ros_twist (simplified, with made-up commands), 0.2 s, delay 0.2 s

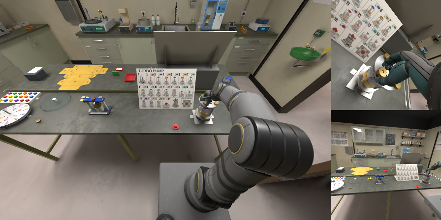R 487 -89 201, 4 -1 -100, 99 -11 4, 33, tips 13 16 105, 21 62 105, 6 62 105. Base. Head 0 50. Camera 16 159 687, 64 0 -77, 0 -100 0

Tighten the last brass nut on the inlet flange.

twist: {linear: {x: 0.000, y: 0.000, z: 0.000}, angular: {x: 0.01, y: 0.00, z: 1.92}}
gripper: {position: 0.034}
thumb: {thumb_x: 0.000, thumb_y: 0.000, thumb_z: 0.000}
index: {index_x: 0.000, index_y: 0.000, index_z: 0.000}
middle: {middle_x: 0.000, middle_y: 0.000, middle_z: 0.000}
cmd_vel: {linear: {x: 0.000, y: 0.000}, angular: {z: 0.00}}
head: {pan: 0.00, tilt: 0.00}
